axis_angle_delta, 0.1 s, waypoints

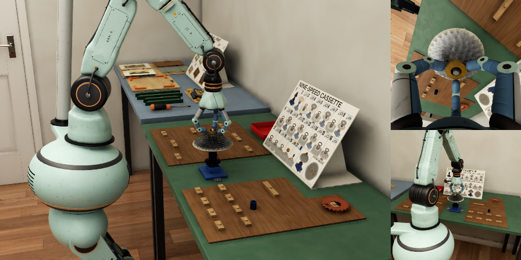R 353 -147 154, 0 1 -100, 99 -14 -1, 44, tips 0 -30 132, 26 14 133, -26 15 133. Base. Camera -362 -1550 718, 40 86 -33, 91 -42 -1

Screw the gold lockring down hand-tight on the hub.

position: 0.0 0.0 0.0; gripper: 3.3; thumb: 0.0 0.6 0.1; index: -0.5 -0.2 0.0; middle: 0.4 -0.3 0.0
base: 0.1 0.0 0.0
